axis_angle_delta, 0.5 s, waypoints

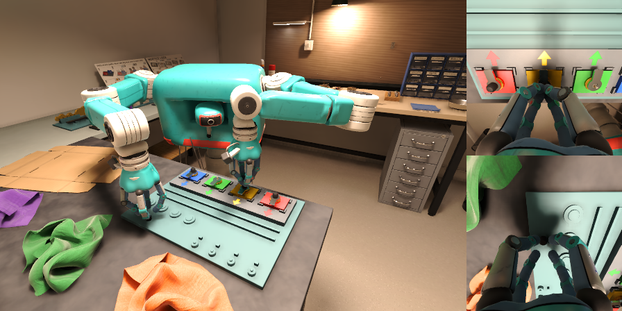R 559 -4 842, 0 0 -100, -47 88 0, 23, tips 0 -18 123, 18 0 123, 0 18 123, -19 0 123. L 421 213 867, 1 -1 -100, 47 -88 1, 0, tips 0 6 124, 7 0 125, 0 -7 124, -7 0 125. Base. Camera 955 319 1221, -86 -22 -46, -23 97 -3

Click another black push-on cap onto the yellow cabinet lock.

right position: 0.1 0.0 -0.1; rotation: -0.16 0.98 0.08 0.1; gripper: 2.4; index: 0.0 0.0 0.0; middle: 0.0 0.0 0.0; ring: 0.0 0.0 0.0
left position: 0.0 0.0 0.8; rotation: 0.21 0.98 0.06 0.6; thumb: 0.0 -1.0 -0.5; index: -1.3 0.0 -0.7; middle: 0.0 1.1 -0.6; ring: 1.3 0.0 -0.7
base: 0.0 0.0 0.0
